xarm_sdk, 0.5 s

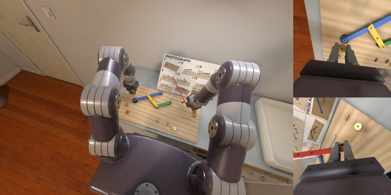R 502 -127 110, 39 5 -92, -69 -65 -33, 16. L 459 290 119, 0 0 -100, -2 -100 0, 23. Base. Head 19 57. Camera 10 23 844, 51 18 -84, 33 -95 0
right.set_servo_cartesian([502.4, -126.7, 110.3, -160.5, -12.8, -51.1])
right.set_gripper_position(145)
left.set_servo_cartesian([459.0, 289.6, 118.6, -180.0, -0.1, -1.2])
left.set_gripper_position(211)
base.move(0.0, 0.0, 0.0)
head.move(19.0, 57.1)

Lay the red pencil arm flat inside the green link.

right.set_servo_cartesian([467.6, -112.4, 89.7, -157.4, -32.8, -60.0])
right.set_gripper_position(1)
left.set_servo_cartesian([458.7, 290.4, 118.5, -180.0, -0.1, -1.2])
left.set_gripper_position(3)
base.move(0.1, 0.1, 0.0)
